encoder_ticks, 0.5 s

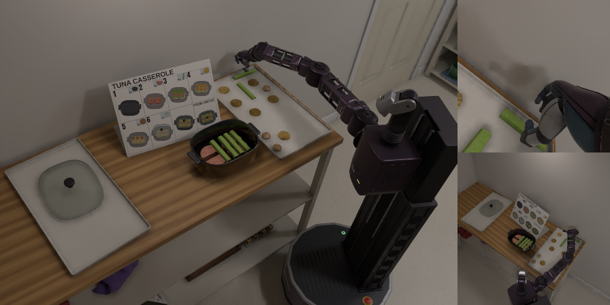R joints 94 77 -93 44 63 -54 39, 436 -726 63, 6 -12 -99, 44 -89 13, 20, tips 13 17 90, 14 62 91, 5 36 62, -8 34 55, -18 33 50. Torso joints 565. Base. Camera 821 983 1398, -14 -65 -74, -99 14 6
3118,2924,992,2553,2766,1433,2495,20,13,17,90,14,62,91,5,36,62,-8,34,55,-18,33,50,565,0,0,2048

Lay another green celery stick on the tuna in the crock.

3024,2923,977,2570,2780,1505,2569,21,13,16,90,14,63,91,5,37,62,-8,34,55,-18,33,49,565,0,0,2048
